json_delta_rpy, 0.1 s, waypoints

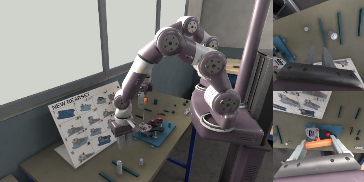R 399 26 189, 0 -1 -100, -8 -100 1, 79. L 433 277 101, 0 0 -100, 73 68 0, 27. Base. Camera 228 864 623, 23 -89 -39, -97 -25 0

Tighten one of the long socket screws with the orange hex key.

{"right": {"position": {"x": 0.1, "y": 7.9, "z": -7.9}, "rotation": {"roll": 0.4, "pitch": 0.1, "yaw": 4.5}, "grip": 0.73}, "left": {"position": {"x": -0.1, "y": -0.4, "z": 0.1}}, "base": {"forward": -0.7, "left": 0.2, "turn_left": 0.0}}
